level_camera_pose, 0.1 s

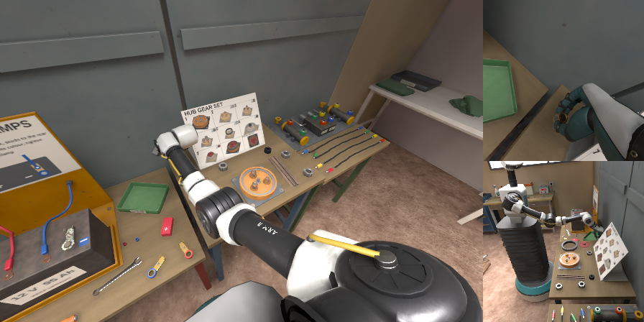R -256 595 560, -1 100 0, -66 0 75, 14, tips 15 30 124, 24 57 125, 6 61 125, -9 40 59, -21 40 53. Base. Camera 648, 3 72 69, 100 -4 0
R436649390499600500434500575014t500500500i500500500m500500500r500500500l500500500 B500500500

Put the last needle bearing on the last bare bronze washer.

R436647390500600500434500575000t501517494i499493497m499490496r500501499l500501498
